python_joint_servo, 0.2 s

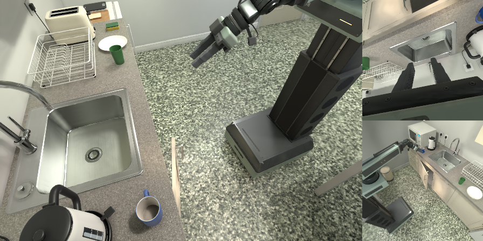R joints -14 23 -28 -51 41, 758 75 1079, 70 -21 -68, 29 96 0, 40. Torso joints 921. Camera 1006 592 1473, -21 -58 -79, -92 38 -4
arm.servo_j([-0.238, 0.023, -0.494, -0.884, 0.710])
arm.gripper.move(0.040)
torso.move(0.921)

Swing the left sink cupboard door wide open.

torso.move(0.897)
